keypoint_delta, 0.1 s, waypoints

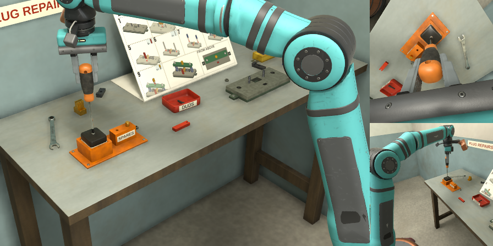R -239 569 1100, 0 100 0, -99 0 -15, 30. Base. Camera 801, 0 54 84, 100 0 0

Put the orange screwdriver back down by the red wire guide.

R500486500491499498509499501 B500500500
